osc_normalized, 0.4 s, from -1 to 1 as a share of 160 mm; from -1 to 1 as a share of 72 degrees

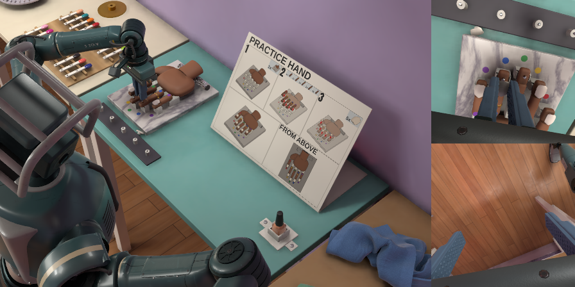R 57 -589 950, 0 0 -100, 0 100 0, 110. L 363 427 869, -1 1 -100, -26 97 1, 13. Base. Camera 32 -912 2045, 27 65 -72, 91 -41 -3

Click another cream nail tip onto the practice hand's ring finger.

[0.000, 0.000, 0.000, 0.000, 0.000, 0.000, -1.00, -0.004, 0.003, -0.084, 0.000, 0.000, 0.000, 0.86, 0.000, 0.000, 0.000]
